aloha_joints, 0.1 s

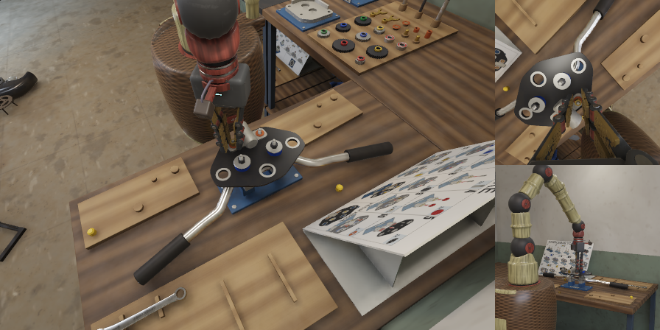R joints 13 -4 35 111 0 38 -155, 446 -94 990, 0 0 -100, -61 -79 0, 18. Torso joints 245. Camera 807 -197 1422, -54 20 -82, 43 90 -7
[0.225, -0.066, 0.610, 1.933, -0.002, 0.666, -2.705, 0.14, 0.245]

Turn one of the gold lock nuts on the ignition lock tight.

[0.225, -0.066, 0.609, 1.933, -0.003, 0.668, -2.700, 0.06, 0.245]
